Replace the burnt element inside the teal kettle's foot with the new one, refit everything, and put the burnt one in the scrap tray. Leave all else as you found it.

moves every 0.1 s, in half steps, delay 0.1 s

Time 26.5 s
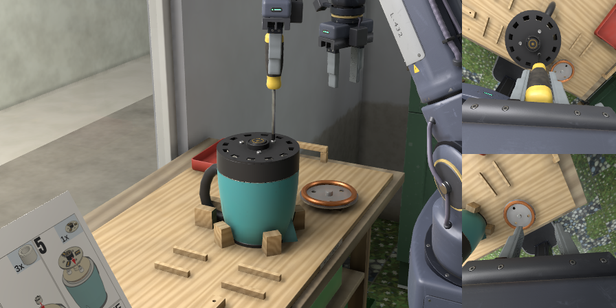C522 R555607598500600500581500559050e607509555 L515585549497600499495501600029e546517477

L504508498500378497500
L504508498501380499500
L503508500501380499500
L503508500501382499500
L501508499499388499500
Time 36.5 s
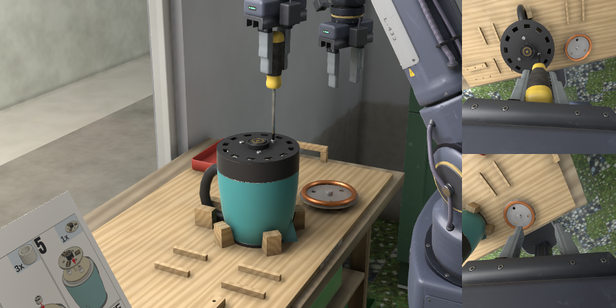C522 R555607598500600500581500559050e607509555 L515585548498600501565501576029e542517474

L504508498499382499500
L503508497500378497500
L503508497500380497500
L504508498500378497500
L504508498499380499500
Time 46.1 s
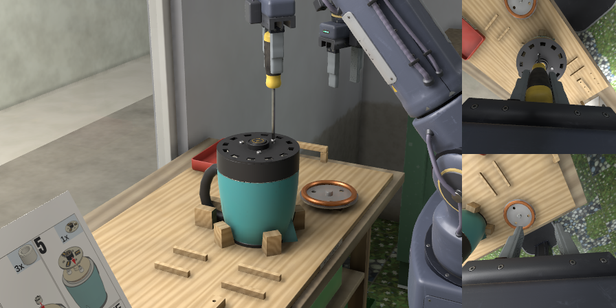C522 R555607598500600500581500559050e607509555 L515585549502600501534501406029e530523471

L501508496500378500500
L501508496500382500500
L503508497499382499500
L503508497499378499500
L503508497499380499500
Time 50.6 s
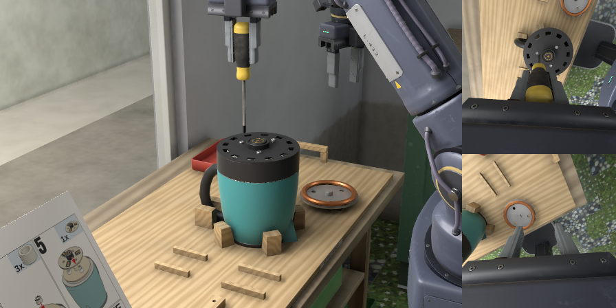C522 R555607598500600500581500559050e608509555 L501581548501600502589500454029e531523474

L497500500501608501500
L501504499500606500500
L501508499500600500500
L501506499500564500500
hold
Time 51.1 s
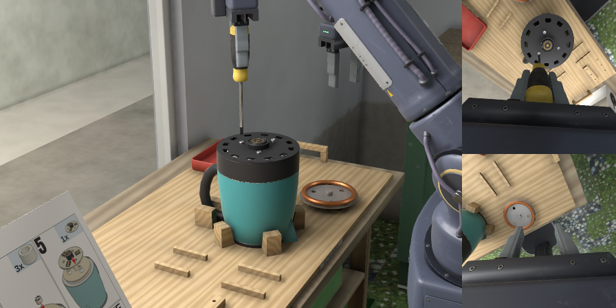C522 R555607598500600500581500559050e608509555 L500582548503600501511501401029e526527474

hold
hold
L501504499
L501510499500502500500
L500520497
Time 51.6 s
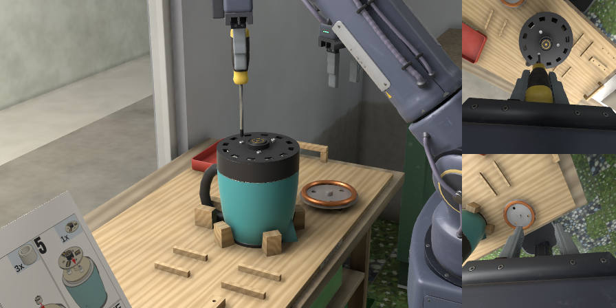C522 R555607598500600500581500559050e608509555 L500583548503600500501500400029e526528474

L501526499501492501500
L501518499501450501500
L500514497499408501500
L500514497499386501500
L500514497500382500500
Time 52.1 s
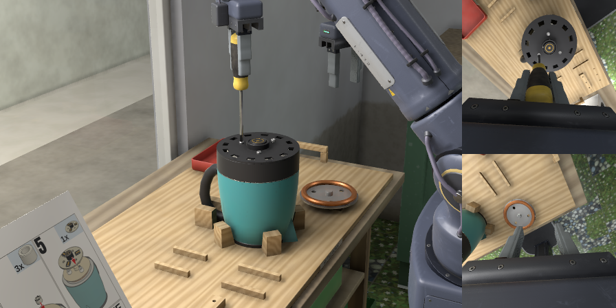C522 R555607598500600500581500559050e607509555 L500585548502600502544501410029e527527474

L500514497500382500500e513492504
L501512496497380500500
L503512497497380500500
L501510496497382500500
L501510496499382499500
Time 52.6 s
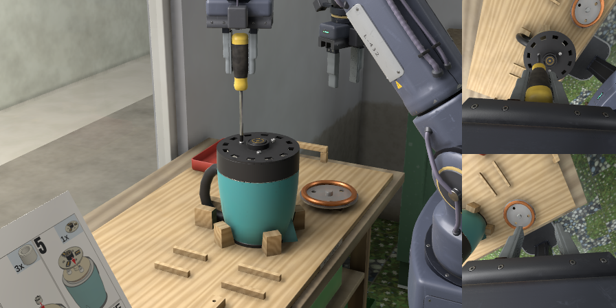C522 R555607598500600500581500559050e607509555 L500586548499600502600501497029e532523475

L503510497499380499500
L504510496497380500500
L503510497499382499500
L503510497499382499500
L504510498499378499500
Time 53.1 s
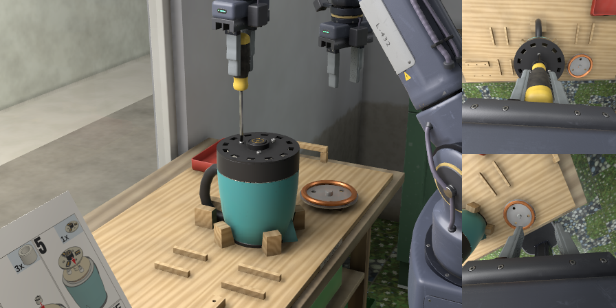C522 R555607598500600500581500559050e607509555 L500586548498600501538500592029e539521479

L504510498499380499500
L504510498499382499500
L504510498500380497500
L503510497500380497500
L503510500500380497500
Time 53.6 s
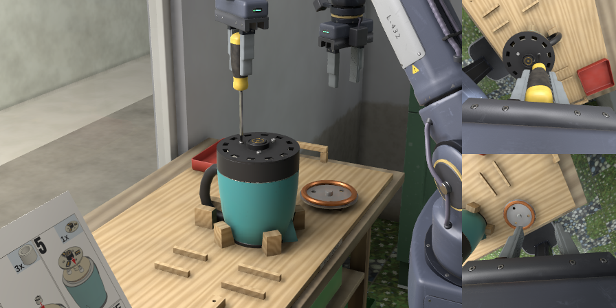C522 R555607598500600500581500559050e607509555 L500586548498600499443500583029e544521483

L503510500499382499500
L503510500500382500500
L503508497500388500500
L501508499500430500500
L501508499499472499500
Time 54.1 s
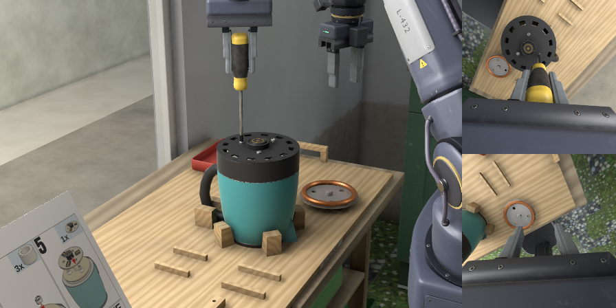C522 R555607598500600500581500559050e607509555 L500586548501600498400500494029e548521488

hold
hold
L503492497
L503478497500508500500
L503478497500548500500
L503490497501592501500
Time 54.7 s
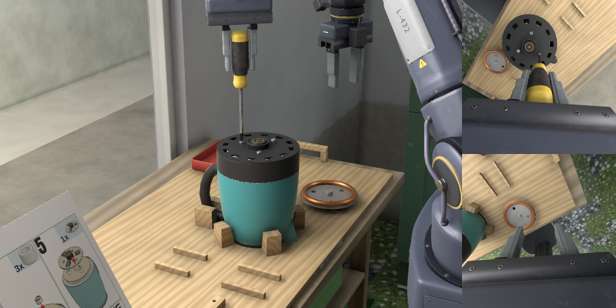C522 R554607599500600500581500559050e607509555 L500584549501600497400501492029e549521489

L503498497500612500500
L503500497500614500500
L503500497501618499500
L501500496501618499500
L501500496500616500500
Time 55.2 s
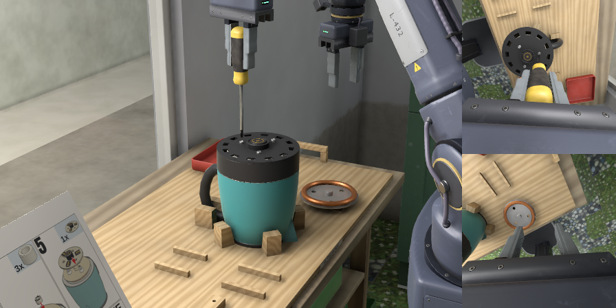C522 R555607598500600500581500559050e608509555 L501583548499600499446500584029e544520483

L501500496500616500500
L503500497500618500500
L501500496500618500500
L501500496500618500500
L500500497500616500500
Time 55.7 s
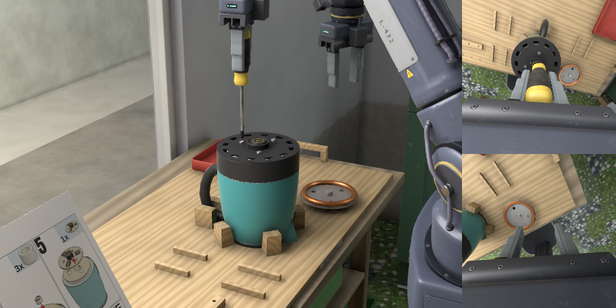C522 R555607598500600500581500559050e608509555 L500583548498600500541501591029e540520479

L500500497500618500500
L500500497500618500500
L500500497500616500500
L501500499500618500500
L501498499500616500500
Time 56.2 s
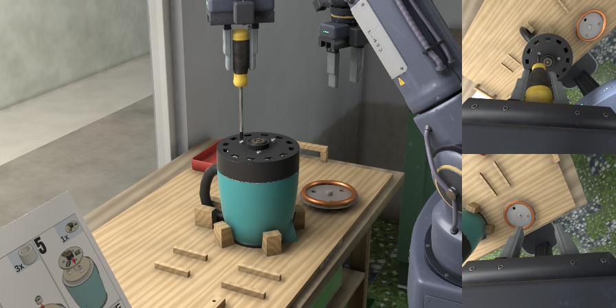C522 R555607598500600500581500559050e608509555 L500584548500600502600500505029e534523476

L501500499500614500500
L501500499500620500500
L501500499500620500500
L501500499501618499500
L501502499501608499500
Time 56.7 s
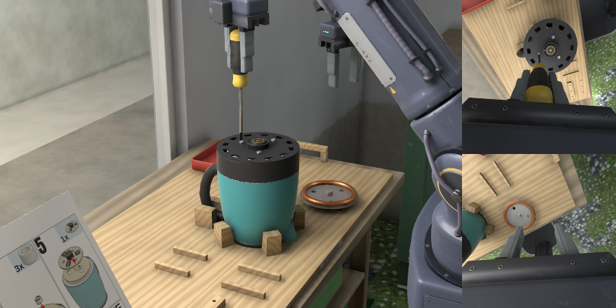C522 R555607598500600500581500559050e608509555 L500584548502600501550500414029e528526474

L501510499501568501500
L501516499501516501500
L503510497500456500500
L500510497500408500500
L500510497499386501500
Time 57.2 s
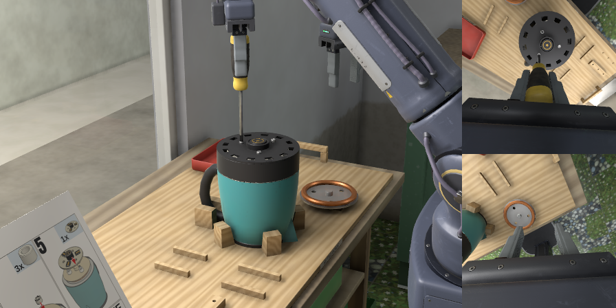C522 R555607598500600500581500559050e607509555 L500586548502600501515501401029e526527474

L500510497499380501500
L501510496499378501500
L501510496500380500500
L501510496499382499500
L503510497497380500500
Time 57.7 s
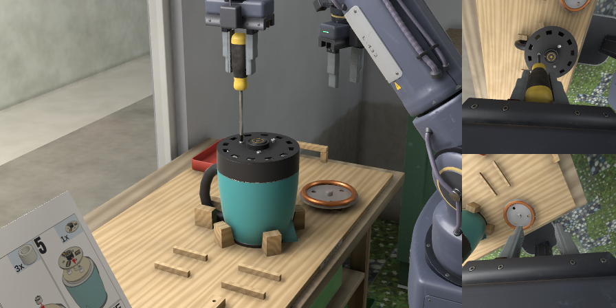C522 R555607598500600500581500559050e607509555 L500586548500600503597501476029e533523475

L503510497497380500500
L503510497499380499500
L501510496499378499500
L503510497499378499500
L503510497499378499500
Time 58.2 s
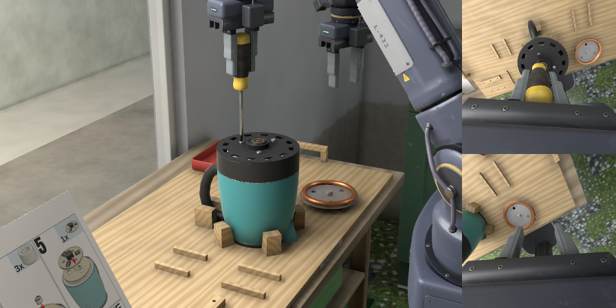C522 R555607598500600500581500559050e607509555 L500586548498600502574500567029e538521478

L503510497499380499500
L504510498499382499500
L504508498499380499500
L503508500499380499500
L501508499501380499500
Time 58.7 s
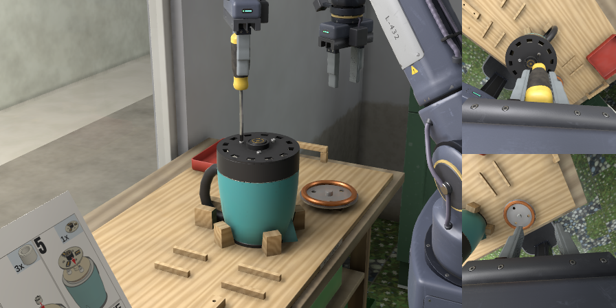C522 R555607598500600500581500559050e607509555 L500586548498600499464500593029e544520484

L501508499501378499500
L501508499500378500500
L503508500499382499500
L501508499500390500500
L503508497500430500500
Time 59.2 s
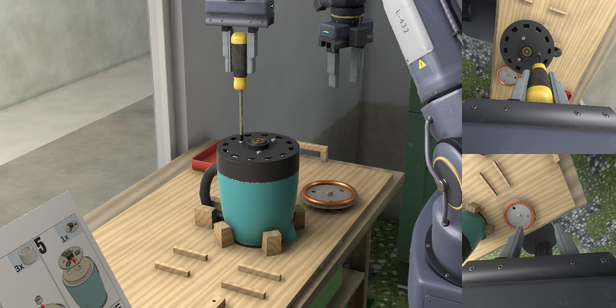C522 R555607598500600500581500559050e607509555 L500585548500600498402500520029e548521488

L503508497500470500500
hold
hold
L501492499
L501478499501508499500
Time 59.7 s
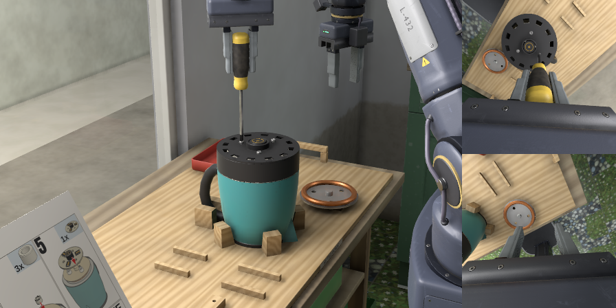C522 R555607598500600500581500559050e607509555 L500585549500600498401500489029e550521489

L503478497501548499500
L503490494500590500500
L501498496500612500500
L501500499500618500500
L503500497500618500500
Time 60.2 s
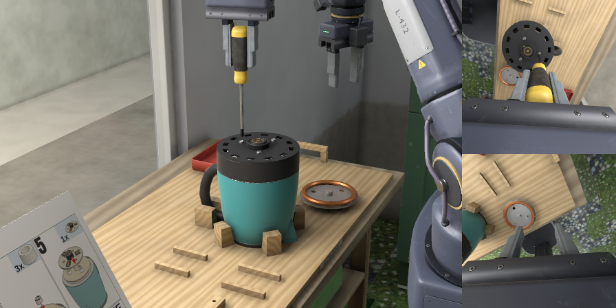C522 R555607598500600500581500559050e608509555 L500583548500600498410501544029e547521487

L501500496500618500500
L501500496500618500500
L501500496500618500500
L501500496500616500500
L501500496500618500500
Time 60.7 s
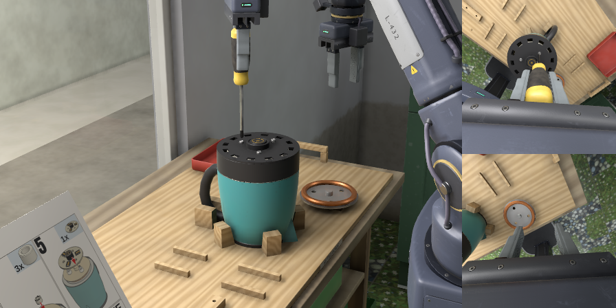C522 R555607598500600500581500559050e608509555 L500583548498600499509501600029e542520481

L500500497500618500500
L500500497500616500500
L500500497500616500500
L503498497500618500500
L501498496500618500500
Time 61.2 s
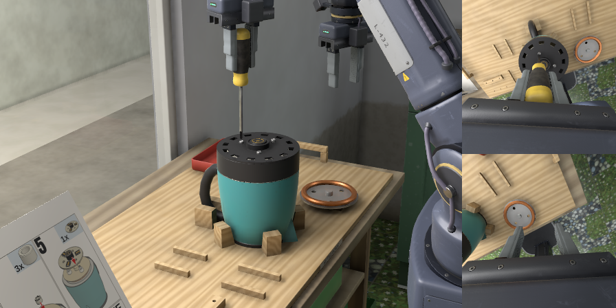C522 R555607598500600500581500559050e608509555 L500584548498600501588501547029e537521477

L500500497500614500500
L499500499500616500500
L500500500500616500500
L501500499500618500500
L501500499500618500500
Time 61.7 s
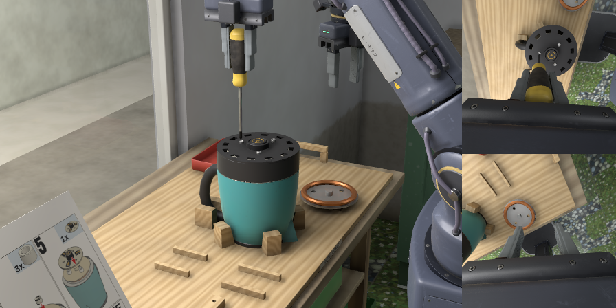C522 R555607598500600500581500559050e608509555 L500584548501600502583500444029e531524475

L501500499500618500500
L501502499500610500500
L501510499500568500500
L501516499500518500500
L503512497500456500500
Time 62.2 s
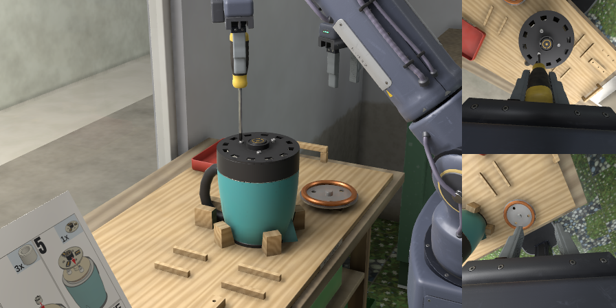C522 R555607598500600500581500559050e608509555 L500585548502600500502500400029e526528474

L501510496500408503500
L500510497499384501500
L500510497500378500500
L500510497500380500500
L501510496499382501500
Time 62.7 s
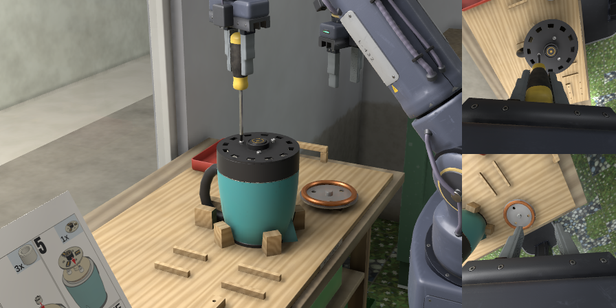C522 R555607598500600500581500559050e607509555 L500585548501600502571501429029e530525475

L501510496497380500500
L501510496497380500500
L501510496499380499500
L503510497499378499500e516496512
L503510497497380500500e516498515
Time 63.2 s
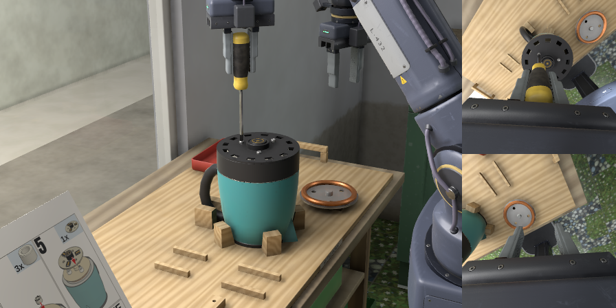C522 R555607598500600500581500559050e607509555 L500585548499600502595500530029e536522477

L503510497497382500500
L503510497499378499500
L503508497499378499500
L503508497499378499500
L504508498499378499500
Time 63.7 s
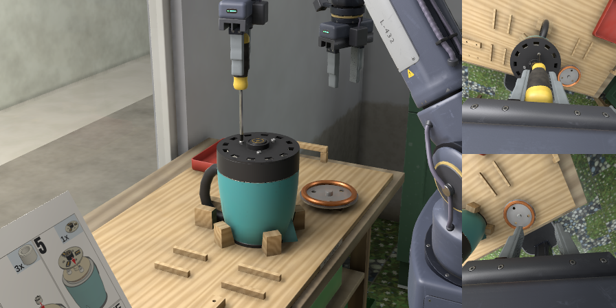C522 R555607598500600500581500559050e607509555 L500585548498600500517500598029e541521480

L504508498500380500500
L504508498500382500500
L501508499501380499500
L501508499500380497500
L501508499499382499500
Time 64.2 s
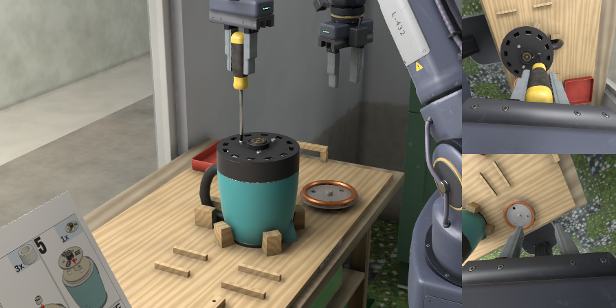C522 R555607598500600500581500559050e607509555 L500585548499600499414500551029e547521486

L501508499500388500500
L501508499500430500500
L501508499500474500500
hold
hold
